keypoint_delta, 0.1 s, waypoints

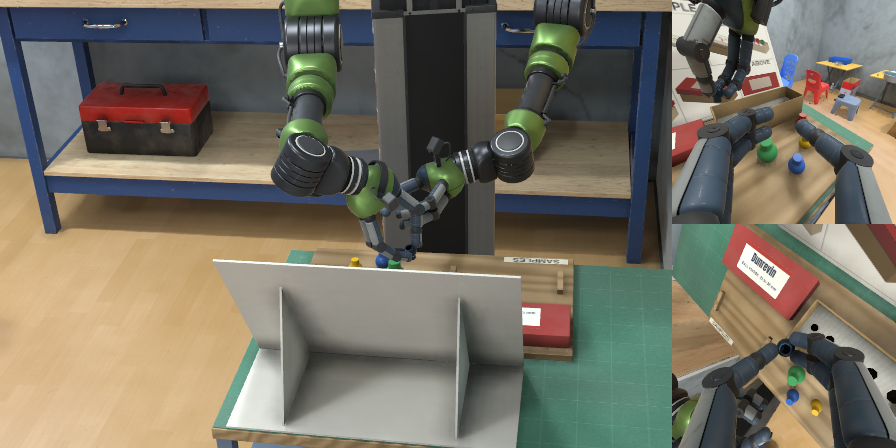R 54 941 1532, 46 89 -3, -77 38 -51, 11, tips 0 -15 145, 12 14 147, -12 13 147. L 42 954 1660, -72 20 -66, -66 8 75, 24, tips 0 21 145, 12 -19 147, -12 -20 147. Base. Camera 1074, -3 50 86, 100 7 0

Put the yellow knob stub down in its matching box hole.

R506505495466518477484503484t500506497i500494497m500495497 L475500498503536512504524502t500500500i500500500m500500500 B500500500
